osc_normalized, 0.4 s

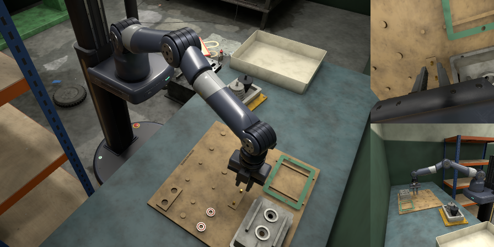R 700 -200 66, 0 0 -100, 100 4 0, 23. Base. Camera 800 -662 811, -39 56 -73, 82 58 0

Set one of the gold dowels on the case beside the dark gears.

[-0.005, -0.002, -0.186, 0.000, 0.000, 0.000, 0.58, 0.000, 0.000, 0.000]
